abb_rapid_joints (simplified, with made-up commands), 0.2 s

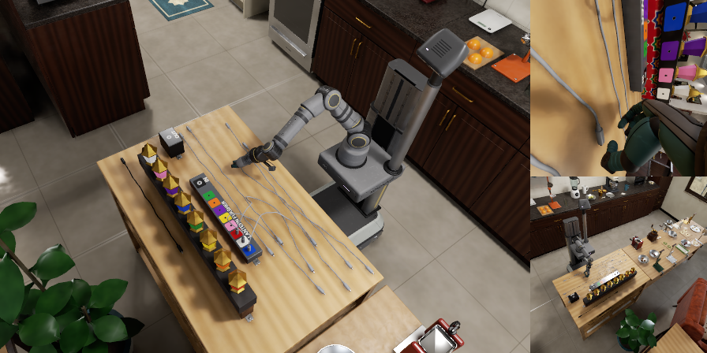R joints 45 36 46 94 -86 53 36, 556 -202 35, -19 -64 -75, 98 -18 -10, 14, tips 14 20 90, 14 56 91, 5 37 62. Torso joints 415. Base. Camera 1178 745 1444, -38 -47 -80, -82 57 5
MoveAbsJ [44.8,36.2,45.9,94.1,-86.2,53.1,36.0], v10, fine, tool0;
g_MoveTo 14.2;
Set_thumb [14.1,19.6,90.4];
Set_index [14.5,56.2,91.0];
Set_middle [5.4,36.6,62.2];
Set_torso [415.3];
Set_base [0.0,0.0,0.0];

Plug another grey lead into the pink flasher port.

MoveAbsJ [44.4,36.3,45.5,93.6,-86.0,54.3,36.1], v20, fine, tool0;
g_MoveTo 14.1;
Set_thumb [14.1,20.1,90.3];
Set_index [14.6,58.0,91.9];
Set_middle [5.4,36.7,62.2];
Set_base [0.0,0.1,0.0];
